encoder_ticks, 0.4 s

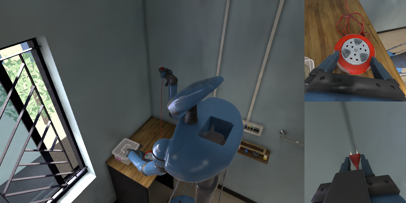R joints 34 55 125 -1 -91 1, 553 -540 759, 82 -58 -1, -58 -82 -2, 34. L joints -22 29 48 44 -84 78, 487 -112 60, -30 -63 -72, -90 43 0, 94. Torso joints 719. Base. Camera -312 838 1571, 48 -66 -58, -83 -55 -6
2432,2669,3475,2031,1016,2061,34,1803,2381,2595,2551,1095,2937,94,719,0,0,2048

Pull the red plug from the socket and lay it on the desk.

2395,2794,3378,2032,1083,2057,24,1799,2385,2568,2543,1116,2927,94,718,0,0,2048
